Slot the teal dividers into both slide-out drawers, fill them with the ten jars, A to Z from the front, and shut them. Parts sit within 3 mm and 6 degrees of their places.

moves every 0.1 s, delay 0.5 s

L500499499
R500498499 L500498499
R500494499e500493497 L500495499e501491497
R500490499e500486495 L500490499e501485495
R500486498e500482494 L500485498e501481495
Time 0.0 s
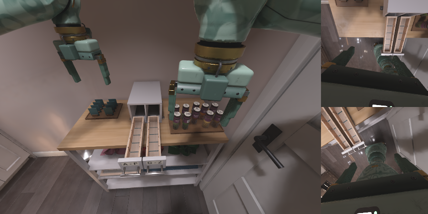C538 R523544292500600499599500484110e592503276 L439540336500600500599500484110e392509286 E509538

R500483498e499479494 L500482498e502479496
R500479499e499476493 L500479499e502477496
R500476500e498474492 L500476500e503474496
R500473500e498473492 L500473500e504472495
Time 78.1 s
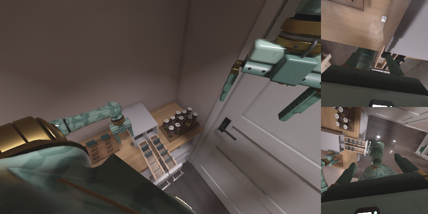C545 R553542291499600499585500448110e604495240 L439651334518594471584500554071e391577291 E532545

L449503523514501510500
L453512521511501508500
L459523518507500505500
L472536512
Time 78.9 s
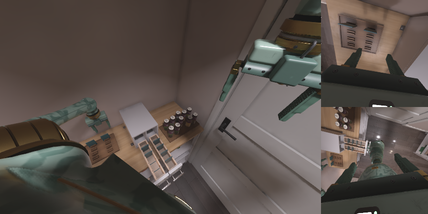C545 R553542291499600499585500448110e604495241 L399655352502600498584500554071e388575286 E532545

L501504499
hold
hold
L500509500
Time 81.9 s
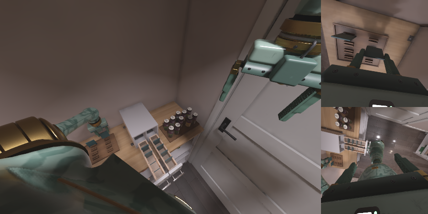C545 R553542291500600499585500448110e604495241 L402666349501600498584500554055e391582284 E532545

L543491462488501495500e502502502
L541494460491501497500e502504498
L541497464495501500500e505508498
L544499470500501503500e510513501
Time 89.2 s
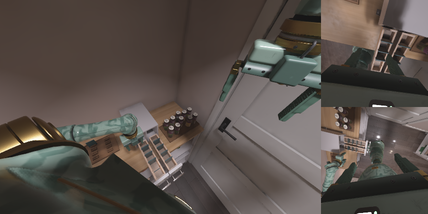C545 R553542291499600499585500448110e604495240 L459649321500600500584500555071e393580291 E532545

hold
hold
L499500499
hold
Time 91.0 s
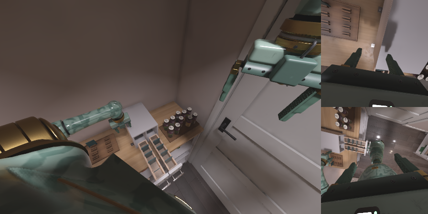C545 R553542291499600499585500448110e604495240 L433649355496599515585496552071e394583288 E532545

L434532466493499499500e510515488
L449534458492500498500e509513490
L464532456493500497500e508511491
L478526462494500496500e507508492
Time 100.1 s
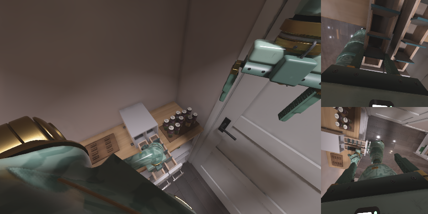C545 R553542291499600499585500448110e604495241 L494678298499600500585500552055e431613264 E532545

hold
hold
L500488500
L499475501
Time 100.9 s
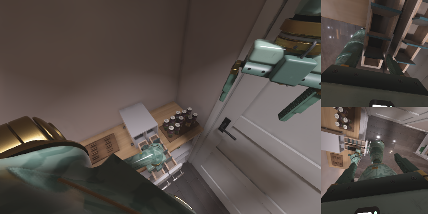C545 R553542291499600499585500448110e604495240 L494675298499600500585500552071e431613264 E532545

L484494524499507500500
L489497516500504500500
L494498508
L498499502500501500500
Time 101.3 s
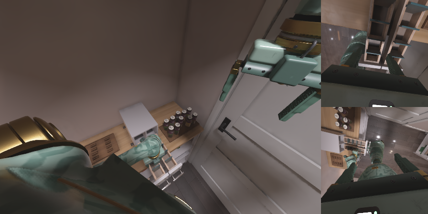C545 R553542291499600499585500448110e604495241 L490663305500600501588500547071e427612267 E532545

hold
hold
hold
R499500500500500501500
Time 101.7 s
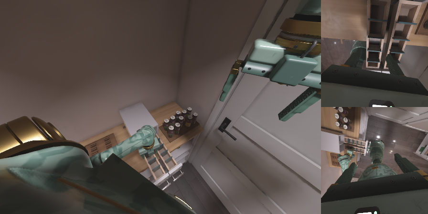C545 R553542291499600499585500448110e604495240 L484661312500600500591500541071e424610272 E532545

R495502499500500502500
R491505499499499505500
R486507499499498507500
R481508499498498510500
R475508498498499513500e504515508
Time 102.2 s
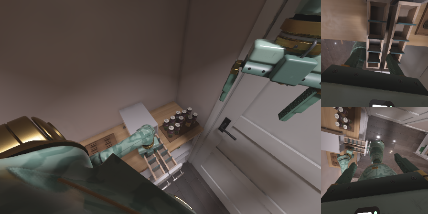C545 R553542291498600499585501448110e604495241 L484661312500600500592500540071e424610272 E532545

R470508497497499516500e505519509
R467507495496499518500e506526511
R463505494495500521500e506530511
R460501493494501524500e507534510
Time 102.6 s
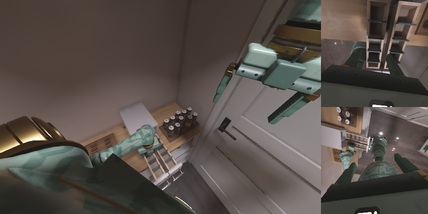C545 R547545291489599497586508450110e605500243 L484661312500600500592500540071e424610272 E532545

R459495491492502527500e506537510
R459489490491503530500
R461481491489505532500
R466473492485507534500
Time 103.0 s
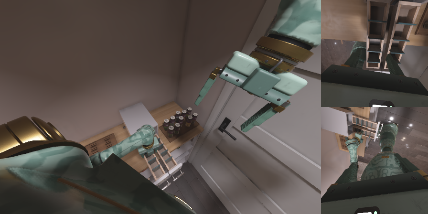C545 R531548289459591490580531449110e607510248 L484661312500600500592500540071e424610272 E532545

R472465494482508536500
R482459498480509537500
R493455504477510538500
R506453510474510539500
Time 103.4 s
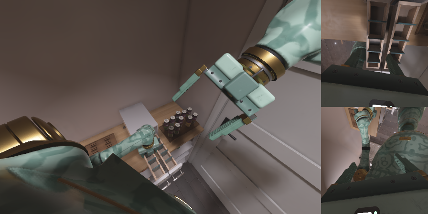C545 R515543285427567483561551440110e609528252 L484661312500600500592500540071e424610272 E532545

R521453516472510540500
R536459523469510541500
R550468529467509542500
R563480534466509542500
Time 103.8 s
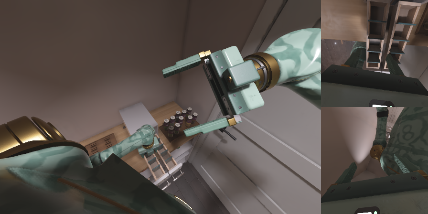C545 R507526285402514482522553418110e609551251 L484661312500600500592500540071e424610272 E532545

R573496536465508542500
R581513535464507542500
R586531532464506542500
R587548526466506542500
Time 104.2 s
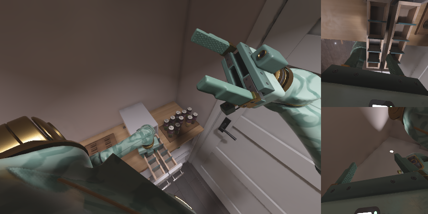C545 R525508296416446510485504401110e604576243 L484661312500600500592500540071e424610272 E532545

R583563518467506542500
R578577509468506542500
R571587498469506541500
R562592487471506540500
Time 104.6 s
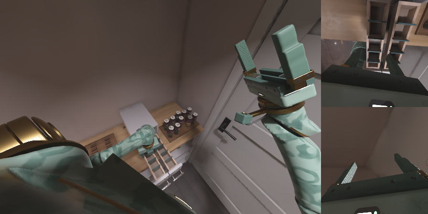C545 R561516311461425554493445417110e596597226 L484661312500600500592500540071e424610272 E532545

R552595476473507538500
R542595467475508536500
R532591459476508534500e468502455
R524586452477509531500e470498457
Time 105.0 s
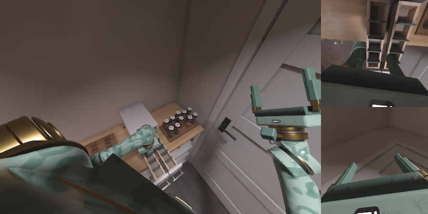C545 R590545314502445584526420447110e583609205 L484661312500600500592500540071e424610272 E532545

R518579446478510526500e472495460
R515571442478510521500e474492463
R513563439478510516500e476490467
R510555438478510512500e477489471
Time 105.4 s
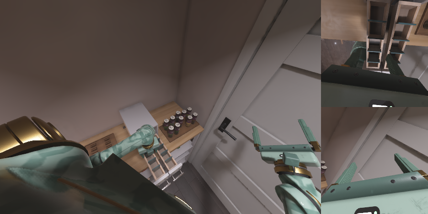C545 R611591298532496595569432474110e571612183 L484661312500600500592500540071e424610272 E532545

R507546439479510509500e479489474
R505538442481509507500e482488478
R504530448483507506500e485489482
R502524454485506505500e488490485
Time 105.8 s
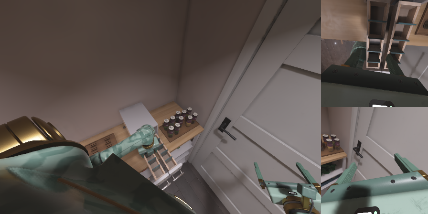C545 R617621273540536584583447483110e560609166 L484661312500600500592500540071e424610272 E532545

R501518462488505504500e490492488
R501512471491504503500e493494491
R500507481494502502500e495496494
R500504490497501501500e497498497
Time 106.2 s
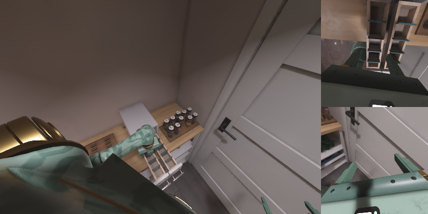C545 R619636249544561566587452486110e553604155 L484661312500600500592500540071e424610272 E532545

hold
hold
hold
B500499501
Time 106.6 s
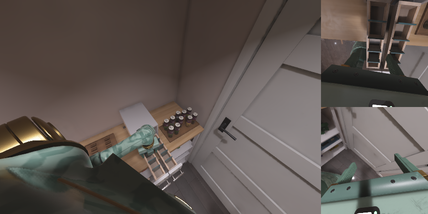C545 R619641238544570556588454488110e550600151 L484661312500600500592500540071e424610272 E532545

B500498505
B499498510
B498496515
B498495519
B498493523
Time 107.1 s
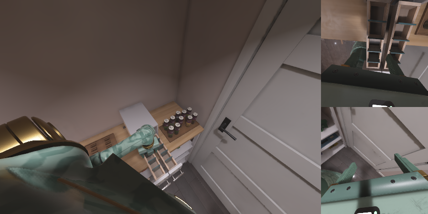C545 R619641238544570556588454488110e549600150 L484661312500600500592500540071e424610272 E532545

B497492528
B497491533
B497490537
B496488541
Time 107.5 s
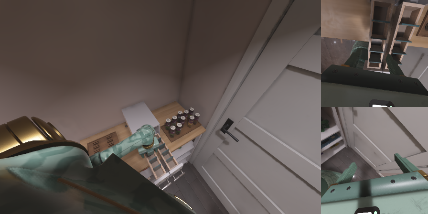C545 R620641238544570556588454488110e550600151 L484661312500600500592500540071e424610272 E532545

B496487545
R500500499 B496486549
B496485552
B495484556
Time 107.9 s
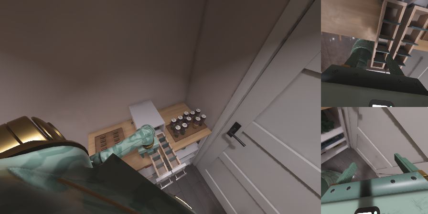C545 R619641238544570556588454488110e549600151 L484661312500600500592500540071e424610272 E532545

B495483559
B495483562
B494482566
B494480569
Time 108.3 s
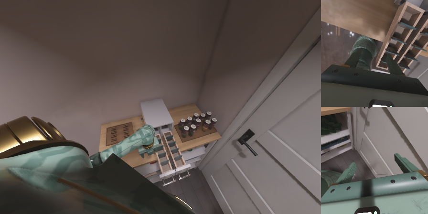C545 R619641238544570556588454488110e549600151 L484661312500600500592500540071e424610272 E532545

B494479571
B494479573
B494479576
B494478579
